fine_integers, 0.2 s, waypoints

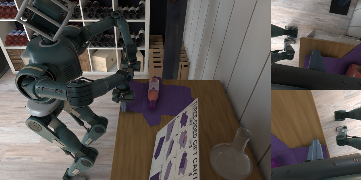R 412 -98 29, 0 -5 -100, -100 -4 0, 0. L 402 182 30, -1 3 -100, 100 4 -1, 0. Base. Camera 608 -882 834, -13 76 -64, 99 16 -1
41182,-9843,2920,22377,-21554,464,0,40201,18218,2951,-21545,-22441,-249,0,0,0,0

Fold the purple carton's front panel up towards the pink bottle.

41486,-9462,4320,22347,-21711,227,0,40503,17901,4352,-21499,-22589,-180,0,4,-13,0
